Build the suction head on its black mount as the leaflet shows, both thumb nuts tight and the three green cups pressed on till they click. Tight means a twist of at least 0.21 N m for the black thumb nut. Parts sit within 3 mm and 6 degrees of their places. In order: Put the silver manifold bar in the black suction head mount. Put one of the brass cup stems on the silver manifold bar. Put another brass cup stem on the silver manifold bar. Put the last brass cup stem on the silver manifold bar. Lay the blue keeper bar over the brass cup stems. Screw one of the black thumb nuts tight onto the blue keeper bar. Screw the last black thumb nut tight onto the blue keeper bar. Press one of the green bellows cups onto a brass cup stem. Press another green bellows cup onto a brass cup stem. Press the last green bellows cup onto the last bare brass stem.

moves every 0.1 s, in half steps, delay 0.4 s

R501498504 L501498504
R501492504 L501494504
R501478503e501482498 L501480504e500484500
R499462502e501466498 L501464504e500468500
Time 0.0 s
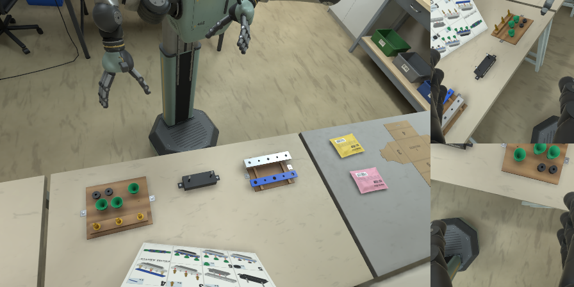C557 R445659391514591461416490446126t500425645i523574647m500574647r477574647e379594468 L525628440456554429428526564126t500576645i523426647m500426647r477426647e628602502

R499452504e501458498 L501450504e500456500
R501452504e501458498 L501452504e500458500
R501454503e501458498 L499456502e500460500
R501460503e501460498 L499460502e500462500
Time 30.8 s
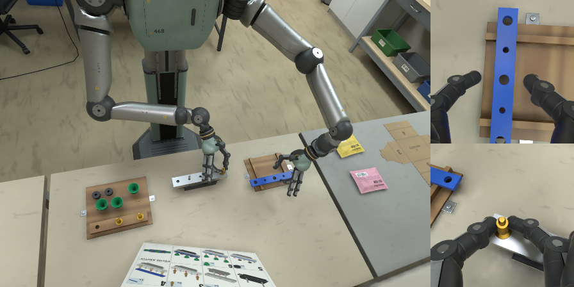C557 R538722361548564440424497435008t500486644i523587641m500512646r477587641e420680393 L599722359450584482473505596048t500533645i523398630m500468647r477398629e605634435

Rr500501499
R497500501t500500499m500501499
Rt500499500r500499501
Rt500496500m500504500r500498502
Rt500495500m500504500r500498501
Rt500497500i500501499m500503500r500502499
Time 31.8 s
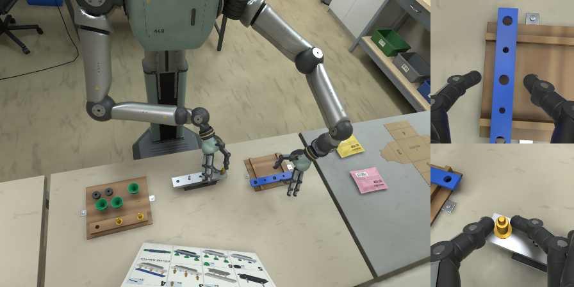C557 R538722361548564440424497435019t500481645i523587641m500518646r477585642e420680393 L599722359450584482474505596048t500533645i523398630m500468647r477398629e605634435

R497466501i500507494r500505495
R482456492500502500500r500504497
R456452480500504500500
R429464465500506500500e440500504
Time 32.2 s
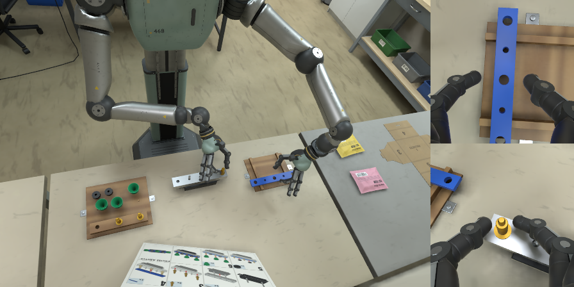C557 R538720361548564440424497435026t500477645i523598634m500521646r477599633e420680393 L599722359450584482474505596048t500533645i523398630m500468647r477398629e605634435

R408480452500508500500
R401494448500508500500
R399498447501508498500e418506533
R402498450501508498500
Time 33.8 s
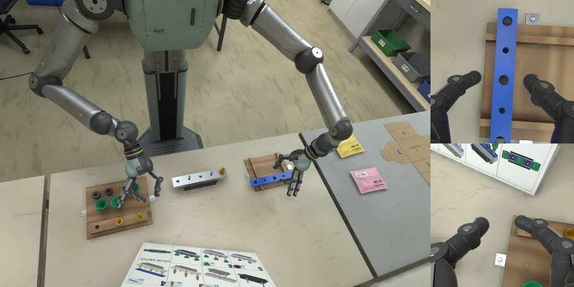C557 R465710321536564432412499452028t500476645i523602629m500522646r477602629e369672409 L599722359450584482474505596048t500533645i523398630m500468647r477398629e605634435

R448520473500504500500
R471510487
R489504496
hold
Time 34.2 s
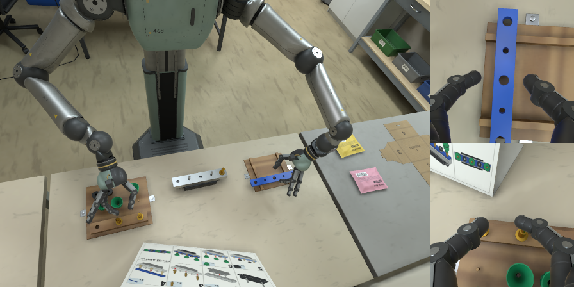C557 R446714310533564431410500457028t500476645i523602629m500522646r477602629e361665411 L599722359450584482474505596048t500533645i523398630m500468647r477398629e605634435

hold
hold
hold
hold
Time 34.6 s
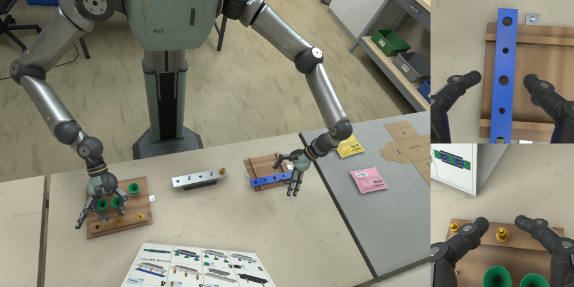C557 R442716308532564430409499458028t500476645i523602629m500522646r477602629e361665411 L599722359450584482474505596048t500533645i523398630m500468647r477398629e605634435

R501498503
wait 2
R499500502
R501512503
R501528503
R500546500501498498500
R500554500t500501500
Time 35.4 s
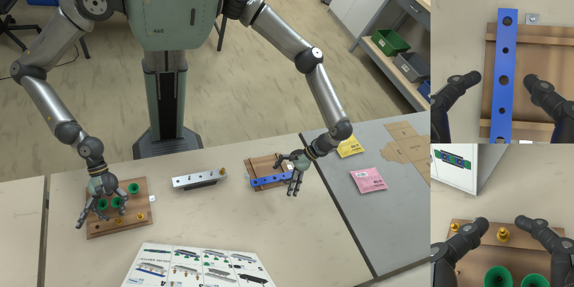C557 R443716308532564430409499458028t500476645i523602629m500522646r477602629e361665411 L599722359450584482474505596048t500533645i523398630m500468647r477398629e605634435

R499544502500500500500t500505500m500496500
R499528504t500508500m500493500e509508499
R497512501t500511500m500490500
R499502502t500502499m500497499
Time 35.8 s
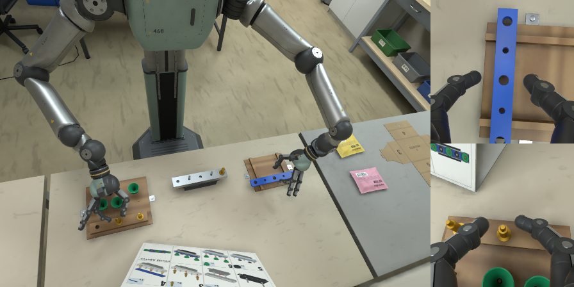C557 R443724308533565431410500457028t500476645i523602629m500522646r477602629e363669412 L599722359450584482473505596048t500533645i523398630m500468647r477398629e605634435

Rt500507497i500497503m500489496r500496503
Rt500501500i500500499m500499500r500500499
Rt500499501i500501499m500502501r500501499
Rt500504499i500499500m500495498r500501500
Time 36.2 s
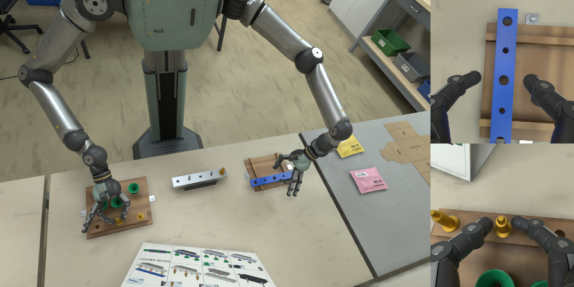C557 R443730308533565431410500457013t500483645i523602629m500515646r477602629e364669413 L599722359450584482474505596048t500533645i523398630m500468647r477398629e605634435

R497496501t500510496i500495504m500484493r500497503
R497486501t500515494i500494505m500478490r500494505
R499468502i500494505m500480491r500494505
R499442502i500494505r500494505
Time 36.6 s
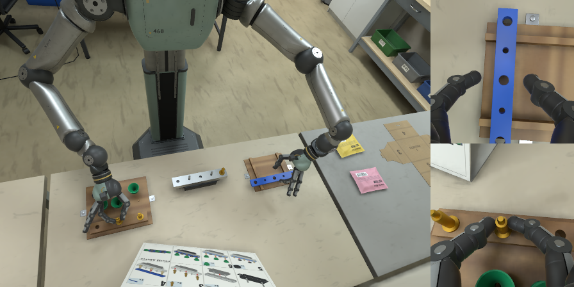C557 R443729309533565431410500457013t500484644i523602630m500514646r477602629e364670413 L599722359450584482473505596048t500533645i523398630m500468647r477398629e605634435

R501422504i500493505r500494505
R510412514i500493504r500493505e487474481
R526414525500498500500i500493504r500493505e500490485
R549438543500494500500i500493504r500496503e527530506
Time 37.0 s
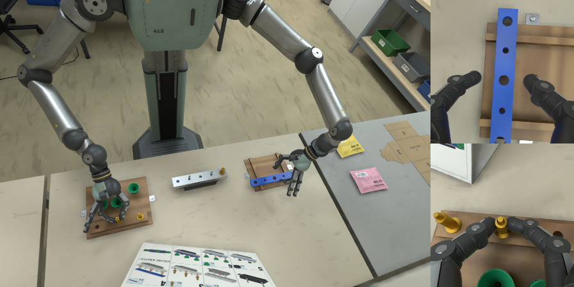C557 R443725308533565431410500457008t500486644i523595635m500511645r477597634e362667412 L599722359450584482474505596048t500533645i523398630m500468647r477398629e605634435

R567470559500492500500i500493504r500496502e543554518
R576492566500490500500i500493504r500499500
R580496567500490500500i500493503
R581500569500492500500r500497502
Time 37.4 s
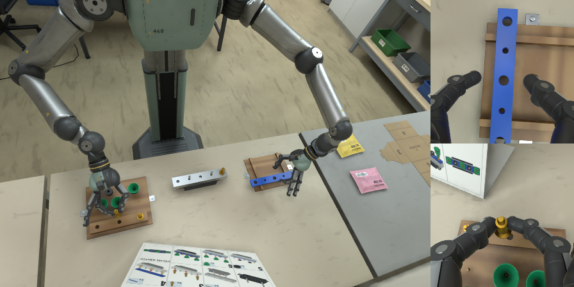C557 R447707312533564431410500456008t500486644i523587640m500512645r477590640e363667411 L599722359450584482473505596048t500533645i523398630m500468647r477398629e605634435

R579502569500492500500r500494503
R581502569500490500500e537526503
R579500569500490500500e536522499
R579500569499490497500r500497501e537522497
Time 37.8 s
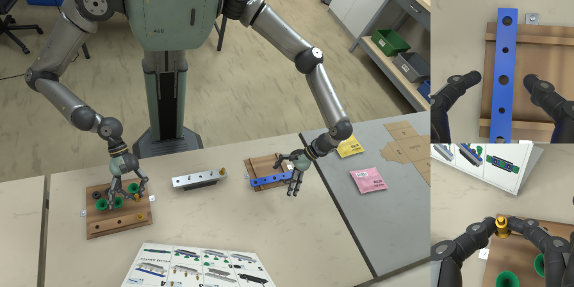C557 R464705326538564434413500450008t500486644i523579644m500512645r477587640e370676414 L599722359450584482473505596048t500533645i523398630m500468647r477398629e605634435

R579502569499490497500r500497501e537518491
R578506566498492499500e538510480
R578514566500492500500e542504467
R571528560500494500500e542498459
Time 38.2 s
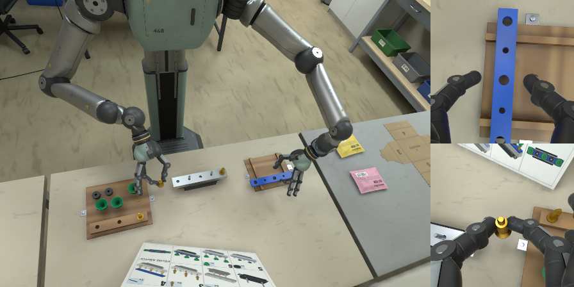C557 R482705341542565436417500444008t500486644i523577645m500512645r477581644e378681415 L599722359450584482474505596048t500533645i523398630m500468647r477398629e605634435

R563536553498496499500e547498458
R544534541e538500472
R525524527501498498500e525502487
R510512516e513504498
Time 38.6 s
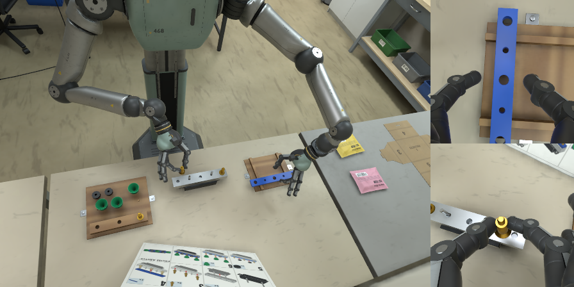C557 R500707355547564439421500439008t500486644i523577645m500512645r477578645e386682408 L599722359450584482473505596048t500533645i523398630m500468647r477398629e605634435

hold
R499498504500500500500
hold
hold
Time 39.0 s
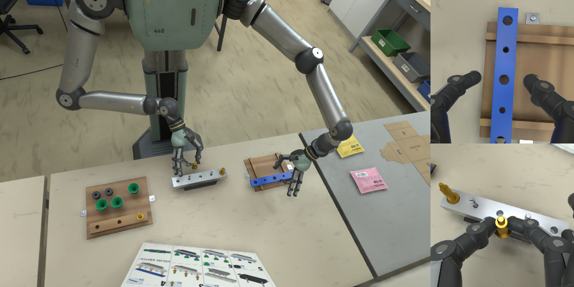C557 R509714362548564440422500437008t500486644i523577645m500512645r477578645e392682403 L600722359450584482474505596048t500533645i523398630m500468647r477398629e605634435

hold
R507500492
R515502479
R524504472499500502500
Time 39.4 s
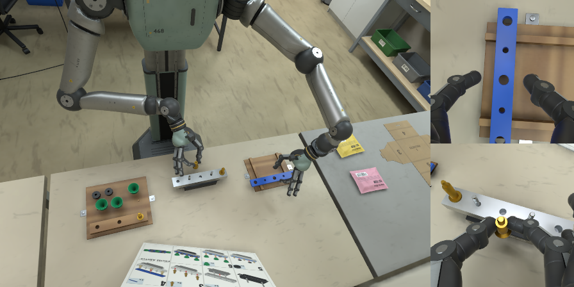C557 R509714362548564440422500437008t500486644i523577645m500512645r477578645e392682403 L599722359450584482473505596048t500533645i523398630m500468647r477398629e605634435

R527506467
R518508476
R505512491
R498506499500500500500
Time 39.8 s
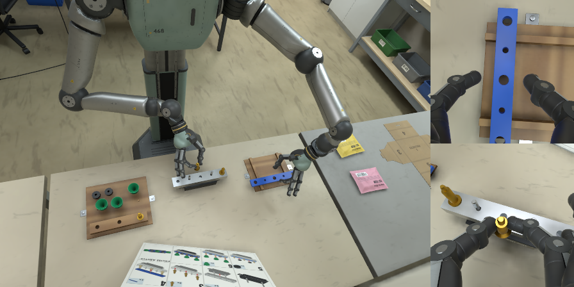C557 R512715359548564440422499437008t500486644i523577645m500512645r477578645e396684404 L599722359450584482474505596048t500533645i523398630m500468647r477398629e605634435

hold
hold
hold
R499500502
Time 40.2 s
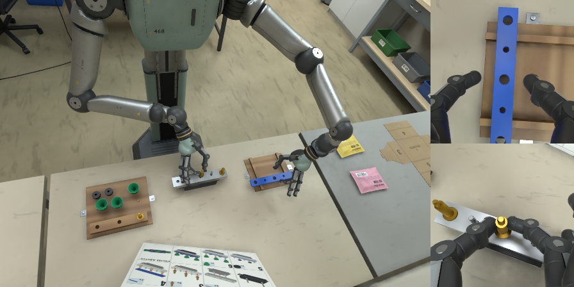C557 R516717355547565440422499437008t500486644i523577645m500512645r477578645e399685405 L600722359450584482473505596048t500533645i523398630m500468647r477398629e605634435

R497504501
R497508503
R497510503
R497510501
R497510501e501498496
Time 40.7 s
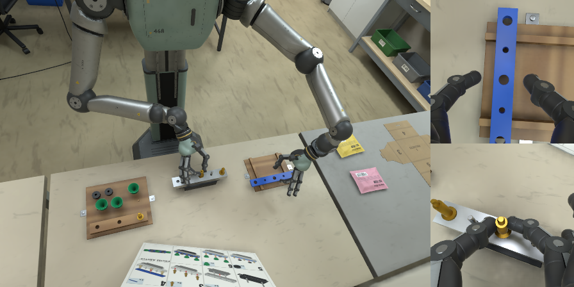C557 R516718355547565440422499437008t500486644i523577645m500512645r477578645e399685405 L599722359450584482474505596048t500533645i523398630m500468647r477398629e605634435

R497508503
R497508501
R497510501
R497510503
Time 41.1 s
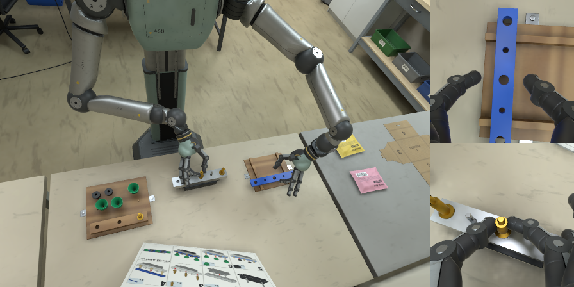C557 R516720355547565440422499437008t500486644i523577645m500512645r477578645e399685405 L599722359450584482474505596048t500533645i523398630m500468647r477398629e605634435

R497498501
hold
hold
hold
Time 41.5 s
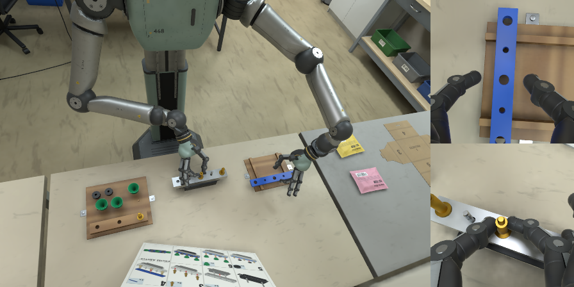C557 R516722355547564440422499437008t500486644i523577645m500512645r477578645e399685405 L599722359450584482474505596048t500533645i523398630m500468647r477398629e605634435

hold
hold
Rt500511495m500483492
R497498503t500505498m500493497
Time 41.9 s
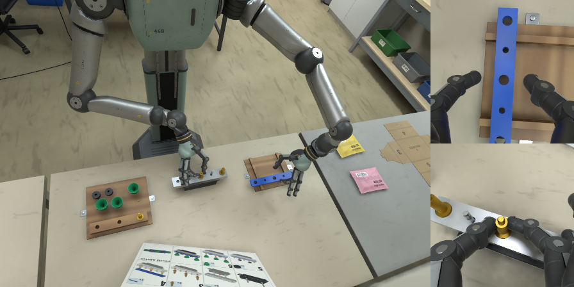C557 R516722355547565440422499437008t500486644i523577645m500512645r477578645e399685405 L599722359450584482474505596048t500533645i523398630m500468647r477398629e605634435

Rt500499500m500500501
Rm500501500
Rt500499500
Rt500499500m500500499
Rt500498500i500502499m500502500r500502499
Rt500497500
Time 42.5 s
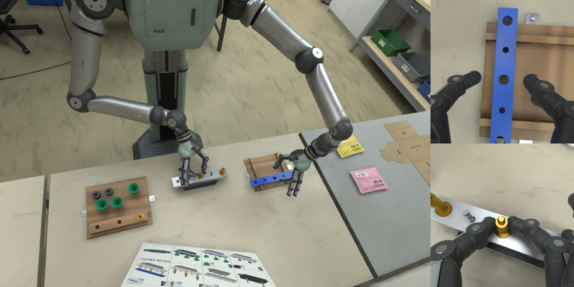C557 R516722355547565440422499437010t500485644i523577645m500513646r477578645e399685405 L599722359450584482473505596048t500533645i523398630m500468647r477398629e605634435

Rt500498500m500502500
Rt500498500i500509495m500502500r500509495
Ri500516491m500502501r500516491
R497496501t500495501m500506501r500516490
R497492501i500515491m500506501r500514490
R497480501i500510493r500509493
R497466501t500497500i500507494r500506495
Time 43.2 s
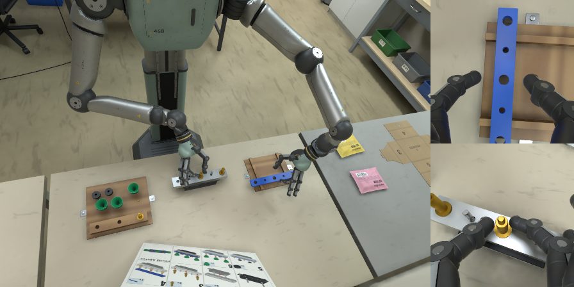C557 R516722355547565440422499437017t500481644i523582642m500516646r477583642e399685405 L599722359450584482474505596048t500533645i523398630m500468647r477398629e605634435

R482454490
R460452473500502500500i500502498
R435464454r500501499e465506531
R419486445502502501500e461506538
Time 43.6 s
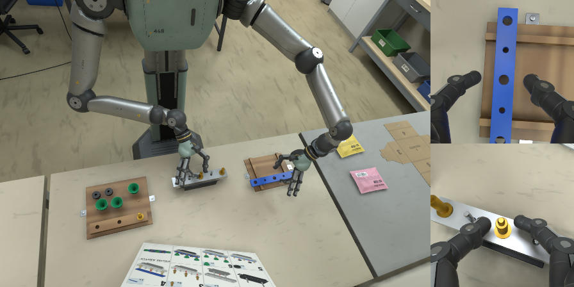C557 R516719355547565440422499437026t500477645i523600631m500522647r477600631e399685405 L599722359450584482473505596048t500533645i523398630m500468647r477398629e605634435

R412496439503504499500e462502534
R415498438e466496523
R413500437500502500500e465490510
R413500437502504501500e466486500
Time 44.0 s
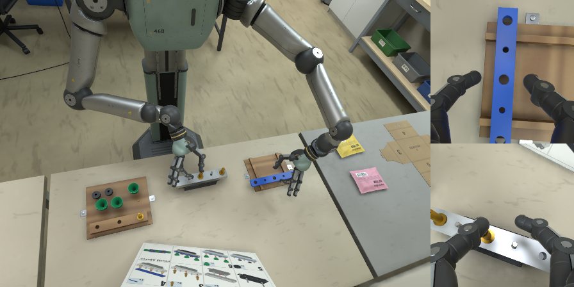C557 R506711347546565440421498438028t500476645i523603629m500522647r477602629e392686411 L599722359450584482474505596048t500533645i523398630m500468647r477398629e605634435

R411500436e467480492
R413502437500504500500e466476489
R417512438e468476490
R422522442500502500500e471478491
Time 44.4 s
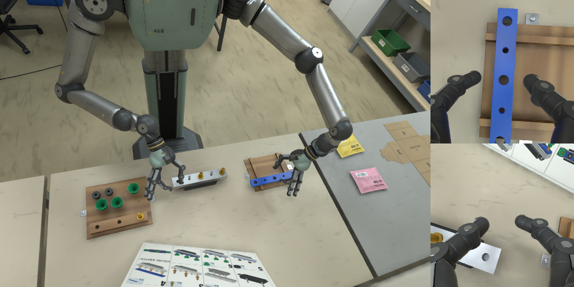C557 R487711333545565439420500440029t500476645i523603629m500522647r477602629e383684414 L599722359450584482474505596048t500533645i523398630m500468647r477398629e605634435

R438522456
R460516473
R479508487
R490502497
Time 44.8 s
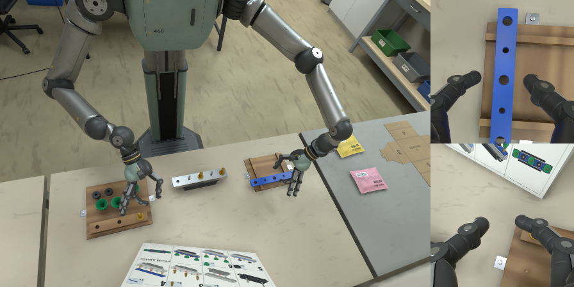C557 R468713319544566439418500442029t500476645i523603629m500522647r477602629e375679413 L599722359450584482474505596048t500533645i523398630m500468647r477398629e605634435

R497500501
hold
hold
hold
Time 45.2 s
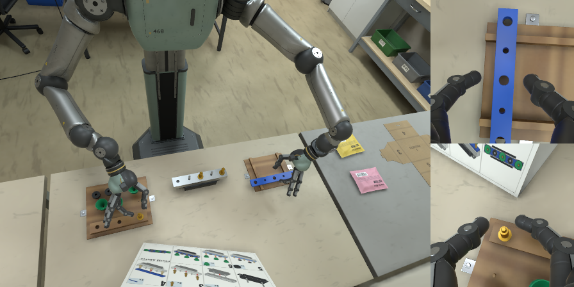C557 R460717313544566439418500442029t500476645i523603629m500522647r477602629e374677413 L599722359450584482473505596048t500533645i523398630m500468647r477398629e605634435

R501512503
R501526503
R501542503
R500550500t500501500m500498500
R497542501t500505500m500495500
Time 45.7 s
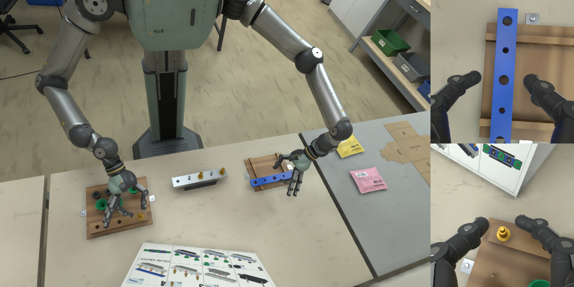C557 R461717313543566438418500442029t500476645i523603629m500522647r477602629e374678413 L599722359450584482474505596048t500533645i523398630m500468647r477398629e605634435

R497528503t500508500m500491500
R497512501t500511500m500490500
R499502502t500504499i500499501m500494498r500499501
Rt500501500i500500501m500499500r500501500
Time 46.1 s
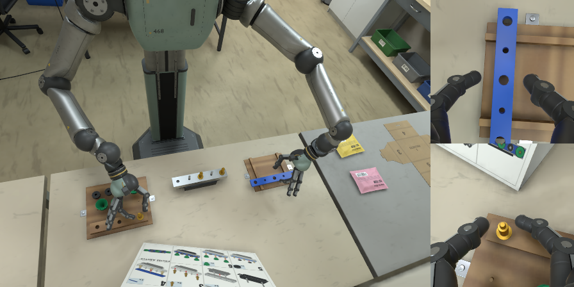C557 R461727313543566439418500442028t500476645i523603629m500522647r477602629e376680415 L599722359450584482474505596048t500533645i523398630m500468647r477398629e605634435

Rt500503499m500495498
Rt500509497i500496503m500486495r500496504
Rt500515494i500494505m500478490r500494505
R499496502t500516494i500493506m500477489r500494505
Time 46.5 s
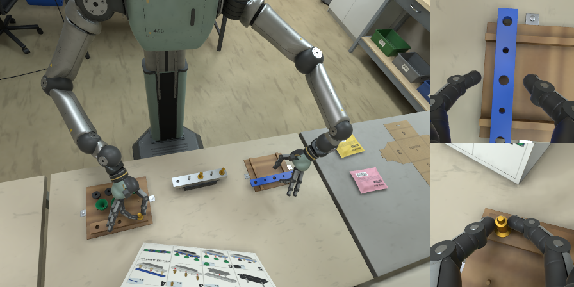C557 R461729314543566439418500442012t500484645i523602629m500513646r477602629e376680415 L599722359450584482474505596048t500533645i523398630m500468647r477398629e605634435

R499484502t500515493i500494504r500494505
R499468502i500496503r500494505
R501448509i500496502r500494505e492488487
R509434519t500514494i500495503r500494504e489486488
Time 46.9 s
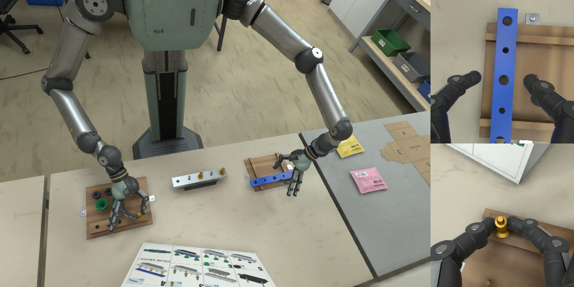C557 R461729313543566439418500442008t500485644i523596635m500511646r477599633e376680415 L599722359450584482473505596048t500533645i523398630m500468647r477398629e605634435

R527448548e497498503
R545472577500502500500i500494503r500497502e504514520
R554486588i500494503r500496503e509520530
R554488588e514520529
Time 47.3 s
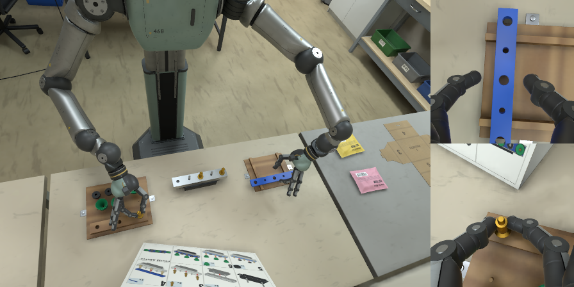C557 R462721314543566438418500443008t500486644i523590639m500511646r477592638e374678414 L599722359450584482474505596048t500533645i523398630m500468647r477398629e605634435

R553488590i500495503r500498501e514520529
R552492588500502500500i500495502r500501499e515518526
R551498585e514514517
R548502580e515510507
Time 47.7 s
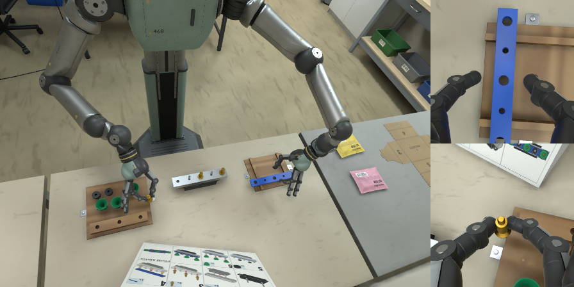C557 R472715330543566438418500443008t500486644i523583643m500511646r477588641e375682420 L599722359450584482473505596048t500533645i523398630m500468647r477398629e605634435

R533504561
R521504540
R509502518
R502500507
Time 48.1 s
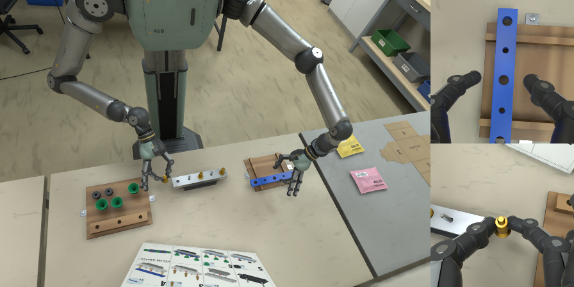C557 R483714349542566438417500444008t500486644i523578645m500511646r477584643e378685424 L599722359450584482474505596048t500533645i523398630m500468647r477398629e605634435

hold
hold
hold
hold
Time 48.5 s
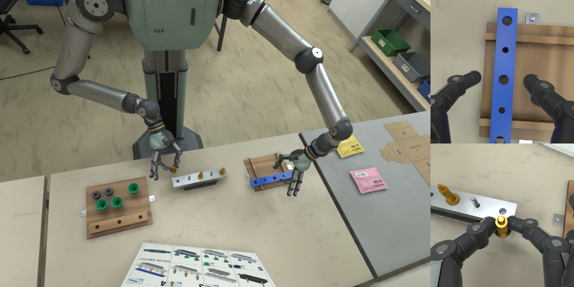C557 R488714356542566438417500444008t500486644i523578645m500511646r477584643e379685424 L599722359450584482474505596048t500533645i523398630m500468647r477398629e605634435

R507498492
R515500479497502501500
R520504469
R522506465497500501500
R514508475
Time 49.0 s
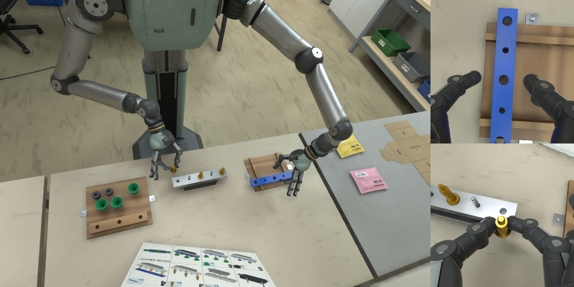C557 R488715356542566438417500444008t500486644i523578645m500511646r477584643e380686424 L599722359450584482474505596048t500533645i523398630m500468647r477398629e605634435

R505510491e509502490
R500508500
hold
hold
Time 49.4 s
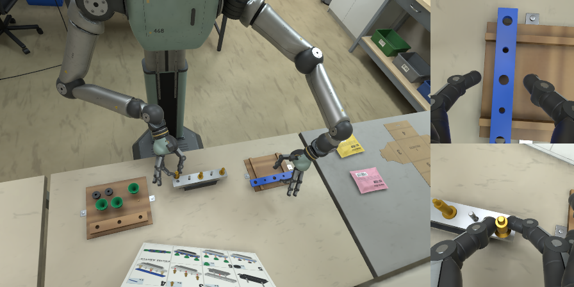C557 R493716349541565436417498444008t500486644i523578645m500511646r477584643e386688421 L599722359450584482474505596048t500533645i523398630m500468647r477398629e605634435

hold
hold
R497502501
R497508503
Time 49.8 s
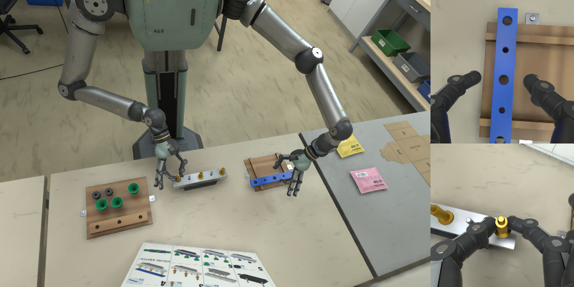C557 R493717348541565436417498444008t500486644i523578645m500511646r477584643e386688420 L599722359450584482473505596048t500533645i523398630m500468647r477398629e605634435

R497510503
R497510501
R497510501
R499510502
R499510504
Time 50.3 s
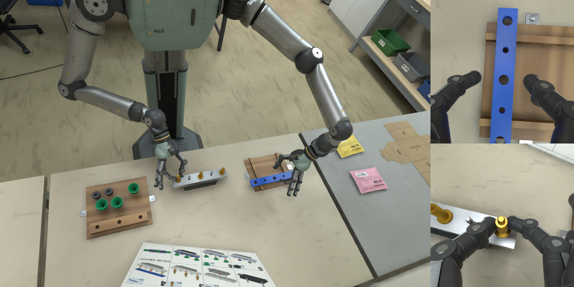C557 R493719348541565436417498444008t500486644i523578645m500511646r477584643e386688420 L599722359450584482474505596048t500533645i523398630m500468647r477398629e605634435

R497508503
R497510501
R497512501
R497498501
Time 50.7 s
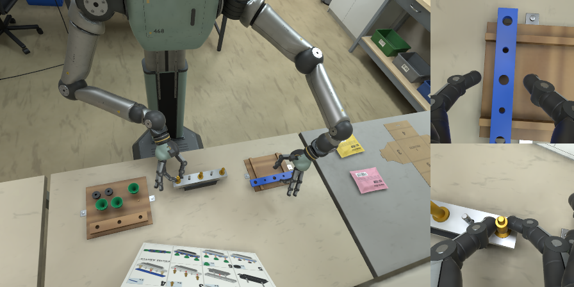C557 R493721348541565436417498444008t500486644i523578645m500511646r477584643e386688421 L599722359450584482474505596048t500533645i523398630m500468647r477398629e605634435

hold
hold
hold
hold
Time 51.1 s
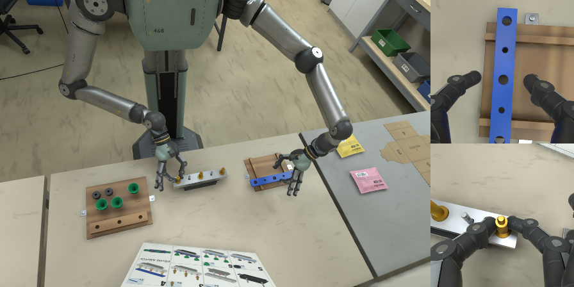C557 R493722349541565436417498444008t500486644i523578645m500511646r477584643e386688421 L599722359450584482473505596048t500533645i523398630m500468647r477398629e605634435

hold
R497498503t500510496m500484493r500504498 L497510503
Rt500503499m500495498r500501499 L499526504
Rt500499500m500501500r500499500 L497544503500498500500
